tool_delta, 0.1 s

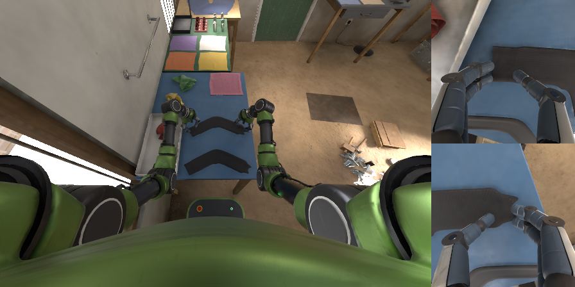R 175 777 506, 0 100 0, 91 0 -41, 27, tips 0 -22 145, 12 21 146, -12 21 147. L -152 767 501, 0 100 0, 87 0 49, 31, tips 0 25 145, 12 -22 147, -12 -24 147. Base. Head 0 63. Camera 1575, 0 89 45, 100 0 0

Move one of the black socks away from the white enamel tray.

R500500501t500501499i500500500m500500500 L497505506500500502496t500498500i500502500m500502500 B500500500 E501500
